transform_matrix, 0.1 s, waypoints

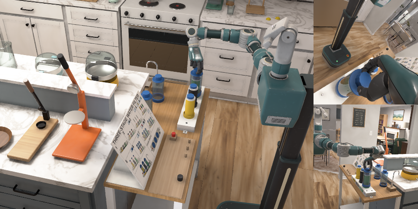R 408 -447 1085, 1 0 -100, -37 93 0, 34, tips 16 21 124, 24 70 125, 6 71 125, -10 43 56, -22 42 51. Base. Camera 415 1377 2185, 10 -79 -60, -99 -14 2
matrix: -0.928 -0.374 0.006 0.408 -0.374 0.928 0.004 -0.447 -0.007 0.002 -1.000 1.085; gripper: 0.034; thumb: 0.016 0.021 0.124; index: 0.024 0.070 0.125; middle: 0.006 0.071 0.125; ring: -0.010 0.043 0.056; little: -0.022 0.042 0.051
base: 0.000 0.000 0.000

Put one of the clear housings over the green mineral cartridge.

matrix: -0.981 0.194 0.011 0.408 0.194 0.981 -0.005 -0.445 -0.012 -0.003 -1.000 1.084; gripper: 0.019; thumb: 0.018 0.043 0.118; index: 0.023 0.058 0.123; middle: 0.006 0.059 0.121; ring: -0.010 0.044 0.056; little: -0.021 0.041 0.052
